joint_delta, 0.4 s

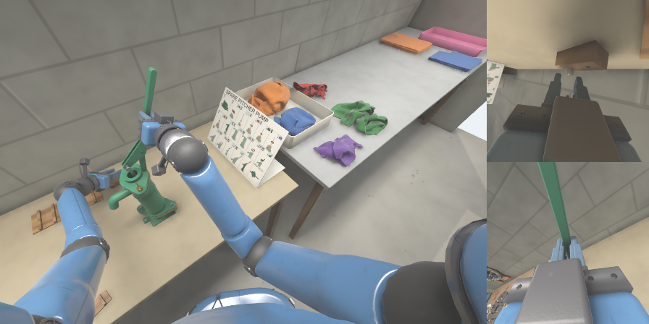R joints -44 30 117 -9 -66 33, 560 200 448, 80 58 -15, 46 -75 -47, 13. L joints 37 36 48 51 -56 108, 698 507 59, 79 -21 -58, 26 97 0, 27. Torso joints 585. Base. Camera 107 -8 786, 63 -7 -78, -11 -99 0

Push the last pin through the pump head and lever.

R500499502500502502487 L495514455515523474500 B500500500
